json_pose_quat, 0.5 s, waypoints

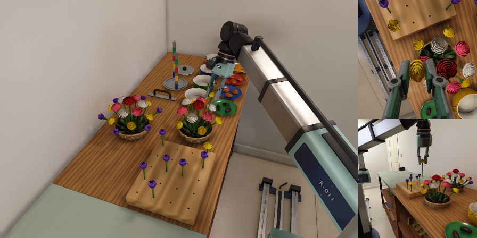R 556 482 219, -32 16 -93, 33 94 5, 22. Camera -258 335 773, 73 25 -64, 33 -94 1
{"arm": {"position": [0.556, 0.482, 0.219], "rotation": [0.174, -0.161, -0.970, -0.053], "gripper": 0.022}}

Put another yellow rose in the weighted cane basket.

{"arm": {"position": [0.696, 0.487, 0.212], "rotation": [0.283, -0.281, -0.915, -0.064], "gripper": 0.021}}
